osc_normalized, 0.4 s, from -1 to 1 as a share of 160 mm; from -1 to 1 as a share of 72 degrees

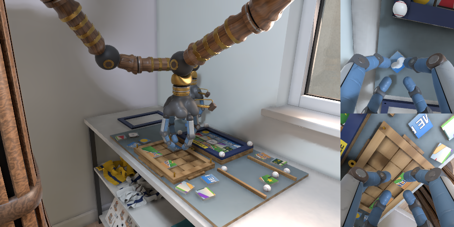R 451 -69 116, 0 1 -100, -100 10 0, 43, tips 0 -31 179, 31 0 179, 0 31 179, -32 0 179. L 757 246 67, -1 1 -100, -57 -82 0, 43, tips 0 32 179, 32 0 179, 0 -31 179, -32 0 179. Base. Camera -50 -713 488, 55 78 -31, 82 -58 0

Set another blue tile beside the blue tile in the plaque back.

[0.129, -0.564, -0.105, 0.002, 0.004, -0.043, 0.56, 0.000, 0.000, 0.000, 0.000, 0.000, 0.000, 0.000, 0.000, 0.000, 0.000, 0.000, 0.000, 0.005, -0.005, -0.013, 0.000, 0.000, 0.000, 0.55, 0.000, 0.000, 0.000, 0.000, 0.000, 0.000, 0.000, 0.000, 0.000, 0.000, 0.000, 0.000, 0.000, 0.000, 0.000]
